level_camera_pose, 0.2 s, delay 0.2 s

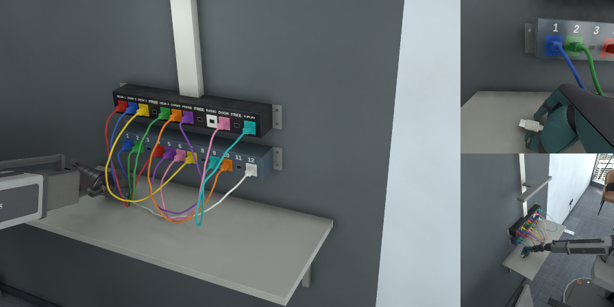R -385 803 1362, -33 80 51, 74 -11 66, 9, tips 15 28 122, 15 68 123, 6 36 86, -8 31 78, -18 32 70. Base. Camera 820, -2 46 89, 100 5 0
R404701590467580551574489566009t500500500i500500500m500500500r500500500l500500500 B500500500

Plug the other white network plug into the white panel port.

R404701590467580550574489566005t500504500i500496499m501501500l501501501
